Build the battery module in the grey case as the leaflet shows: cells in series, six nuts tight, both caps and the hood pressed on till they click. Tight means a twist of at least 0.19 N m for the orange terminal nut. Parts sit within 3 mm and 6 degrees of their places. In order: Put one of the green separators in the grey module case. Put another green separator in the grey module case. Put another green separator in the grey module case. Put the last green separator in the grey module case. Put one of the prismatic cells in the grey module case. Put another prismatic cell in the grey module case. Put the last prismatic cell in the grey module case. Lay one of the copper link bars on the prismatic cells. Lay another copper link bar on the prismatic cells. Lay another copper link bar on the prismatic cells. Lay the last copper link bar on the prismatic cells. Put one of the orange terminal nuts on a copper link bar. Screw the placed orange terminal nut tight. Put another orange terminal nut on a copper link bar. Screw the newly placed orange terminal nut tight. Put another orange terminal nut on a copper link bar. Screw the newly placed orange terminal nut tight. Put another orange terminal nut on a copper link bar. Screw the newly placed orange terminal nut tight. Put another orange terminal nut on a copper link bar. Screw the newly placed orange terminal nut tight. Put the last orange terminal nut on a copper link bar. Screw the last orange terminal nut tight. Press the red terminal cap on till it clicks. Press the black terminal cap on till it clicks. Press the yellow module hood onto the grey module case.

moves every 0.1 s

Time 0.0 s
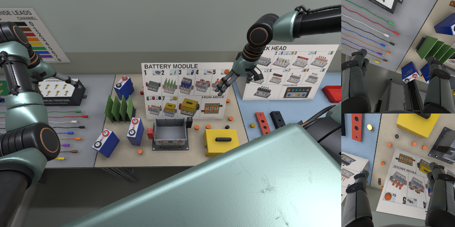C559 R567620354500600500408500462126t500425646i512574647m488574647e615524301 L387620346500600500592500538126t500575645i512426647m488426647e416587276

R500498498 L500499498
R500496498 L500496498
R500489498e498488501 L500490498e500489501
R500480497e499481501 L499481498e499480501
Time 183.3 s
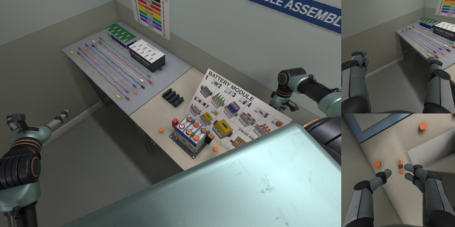C559 R631671343512597478408503460028t500477646i512521647m488522647e620582284 L388612314460537584591525532126t500575645i512426647m488426647e424624194

R499535495513496513500
R498521498511497511500
R498512498508498508500
R499504499
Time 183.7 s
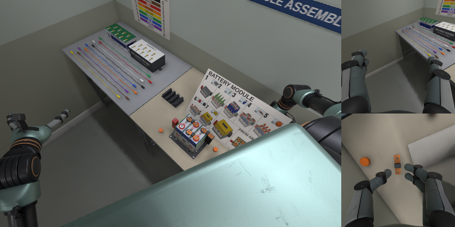C559 R630683343497600494411495455028t500477646i512521647m488522647e621583279 L388612314460537584591525532126t500575645i512426647m488426647e424624194

R500500499501500502500
hold
R499499499
hold
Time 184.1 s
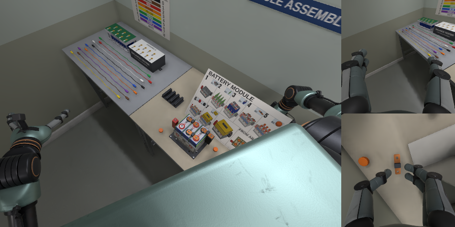C559 R631683343495600495411493455028t500477646i512521647m488522647e621583279 L388612314460537584591525532126t500575645i512426647m488426647e424624194

hold
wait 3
R499498498
hold
hold
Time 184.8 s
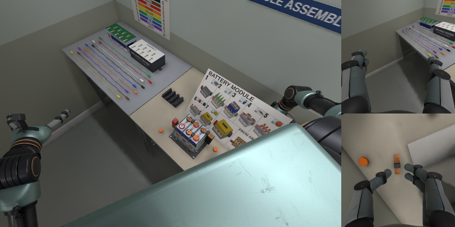C559 R630683343495600495411493455028t500477646i512521647m488522647e621583279 L388612314460537584591525532126t500575645i512426647m488426647e424624194

R499498499
hold
R499501500501500500500
R500506500
R500512500502500500500
R500516500
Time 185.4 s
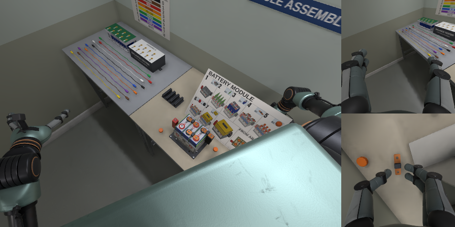C559 R631686343495600496411494455028t500477646i512521647m488522647e620586279 L388612314460537584591525532126t500575645i512426647m488426647e424624194

R499517500
R499516499
R499513499
R499509499
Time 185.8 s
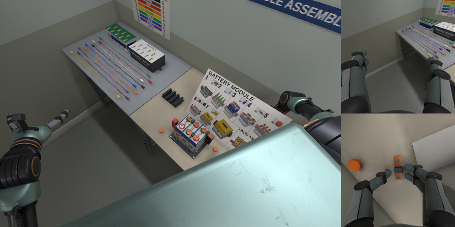C559 R630693343495600496411494455028t500477646i512521647m488522647e615593280 L388612314460537584591525532126t500575645i512426647m488426647e424624194

R500505499t500506500i500495500m500494500
hold
Ri500495500
Rt500506500i500495500m500494500
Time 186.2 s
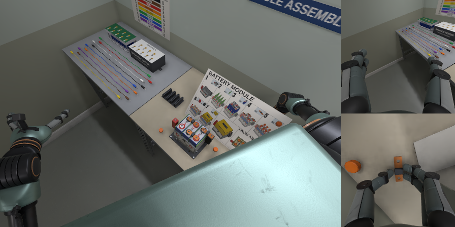C559 R631694344496600497411495455018t500482646i512517647m488517647e614594281 L388612314460537584591525532126t500575645i512426647m488426647e424624194

Rt500505500i500495500m500494500
Rt500503500i500495500m500494500
Rt500503499i500498499m500498499
Rt500506497i500496498m500496498
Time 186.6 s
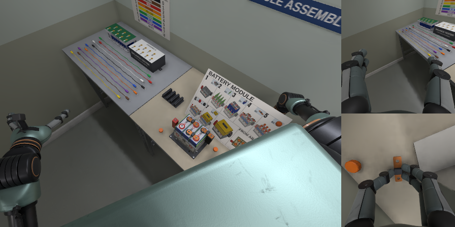C559 R631694344496600497411495455014t500483646i512515647m488514648e614594280 L388612314460537584591525532126t500575645i512426647m488426647e424624194

Rt500509496i500495497m500495497
hold
Ri500493498m500494498
hold
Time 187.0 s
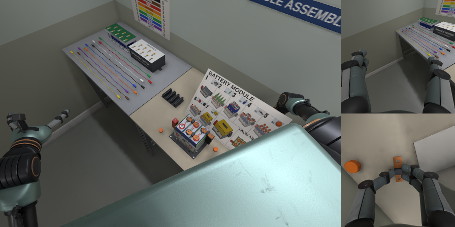C559 R631695343496600497411494455013t500485645i512515646m488514646e613594280 L388612314460537584591525532126t500575645i512426647m488426647e424624194

hold
hold
hold
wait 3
R499492499
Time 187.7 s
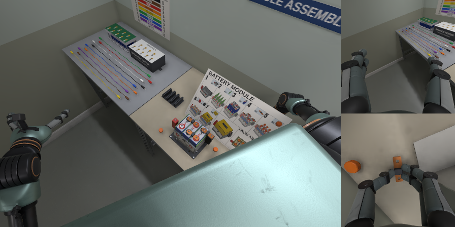C559 R631695343495600497411494455012t500485645i512515647m488513647e613595280 L388612314460537584591525532126t500575645i512426647m488426647e424624194

R499482499499500500500
R499470500497500500500
R498459501493499499500
R494451503488498495500
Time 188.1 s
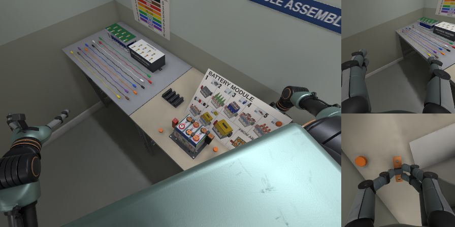C559 R630684344496600492411493455012t500485645i512515647m488513647e619586281 L388612314460537584591525532126t500575645i512426647m488426647e424624194

R490445506485498490500
R486441509485498491500
R483440512486498495500
R479442515489499503500
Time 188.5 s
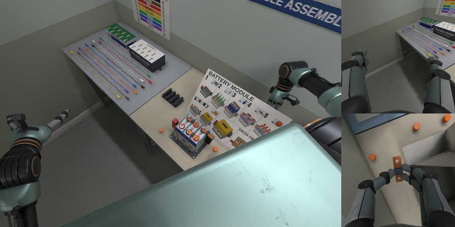C559 R625660347507596472412493454012t500485645i512515647m488513646e619581288 L388612314460537584591525532126t500575645i512426647m488426647e424624194

R475447517493500510500
R471453519498500517500
R467458522501500520500
R463463525506500516500
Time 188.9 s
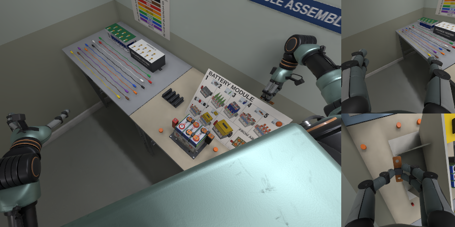C559 R613640356488594467415473454012t500485645i512515647m488513646e615579296 L388612314460537584591525532126t500575645i512426647m488426647e424624193

R457466528511499509500
R454470529515498502500
R452474529516497499500
R452479529512497501500
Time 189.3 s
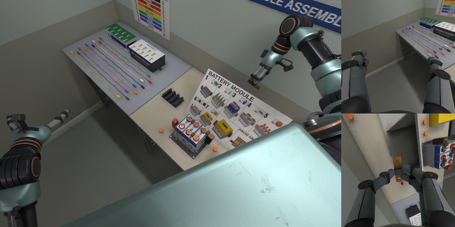C559 R595628369483597484419477447012t500485645i512515647m488513646e613579299 L388612314460537584591525532126t500575645i512426647m488426647e424624193

R450481531507496503500
R448484530506496504500
R445486528509496504500
R445488522510495503500
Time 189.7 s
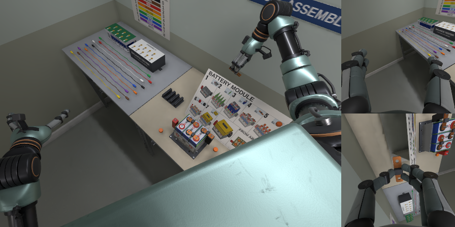C559 R574622382479598494423480440012t500485645i512515647m488513646e597588310 L388612313460537584591525532126t500575645i512426647m488426647e424624193

R444489517510495503500
R442492511508495503500
R438496507507494503500
R439501498506494503500
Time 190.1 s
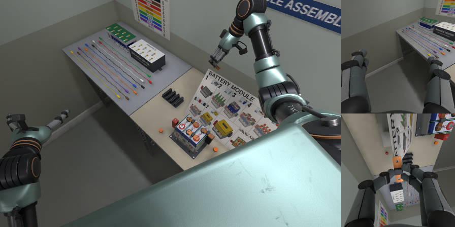C559 R549619389475597504429484432012t500485645i512515647m488513646e580595316 L388612313460537584591525532126t500575645i512426647m488426647e424624193

R440506490506493502500
R443511480507493501500
R446514475507493500500
R447518473506493499500i500492497m500496499
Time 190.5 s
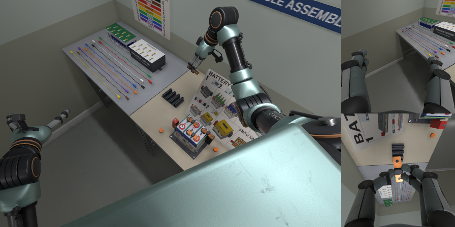C559 R525623383473596510436490424012t500485645i512515647m488513646e566606311 L388612313460537584591525532126t500575645i512426647m488426647e425624193

R448520476504492498500
R445524481501492496500
R445526487498492493500
R446528493494492489500
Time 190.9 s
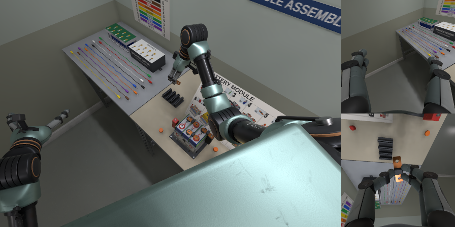C559 R503633376477597510445495417012t500485645i512515647m488513647e543612304 L388612313460537584591525532126t500575645i512426647m488426647e425624194

R449528497491492486500
R453526500493492486500
R460524501497493489500
R469520502500494492500
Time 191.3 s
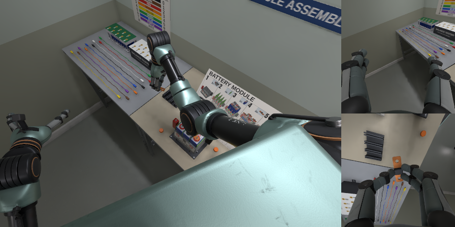C559 R483645375495600498454496411012t500485645i512515647m488513647e521603306 L389612313460537584591525532126t500575645i512426647m488426647e425624193

R480513502502496496500
R489507501503498498500
hold
hold
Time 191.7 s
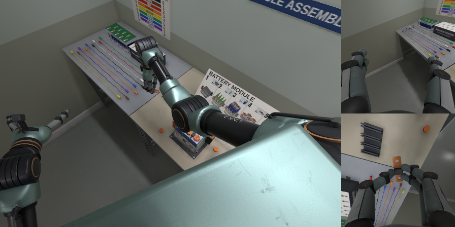C559 R477649376500600500457500410012t500485645i512515647m488513647e516599307 L389612313460537584591525532126t500575645i512426647m488426647e425624193

hold
hold
hold
R502499500
R503500500
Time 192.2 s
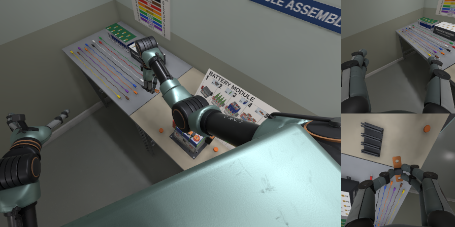C559 R478649376500600500457500410012t500485645i512515647m488513647e516599307 L389612313460537584591525532126t500575645i512426647m488426647e425624193

hold
hold
hold
B499502497
B493508488
